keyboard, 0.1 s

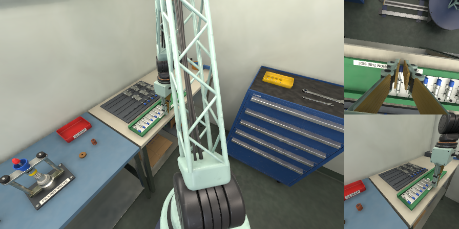R -39 683 740, 0 100 0, -57 0 -82, 10. Camera 726, 0 70 72, 100 0 0

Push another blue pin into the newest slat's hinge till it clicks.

> a6 r1 w4 x10
